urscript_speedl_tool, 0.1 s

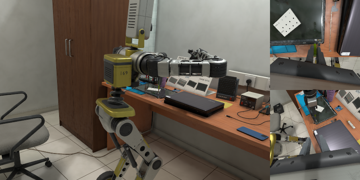R 324 322 1482, -35 71 61, 87 0 49, 30. L 210 457 1718, -2 100 2, 46 3 -89, 10. Base. Camera 1320, 1 29 96, 100 -4 0

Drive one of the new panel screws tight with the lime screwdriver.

speedl(in_tool([0.000, 0.000, 0.000, 0.00, 0.00, 0.00]), a=5) # right
rq_move(186) # right
speedl(in_tool([-0.002, -0.002, -0.001, 0.02, -0.06, -2.26]), a=5) # left
rq_move(255) # left
set_base([0.000, 0.000, 0.00])
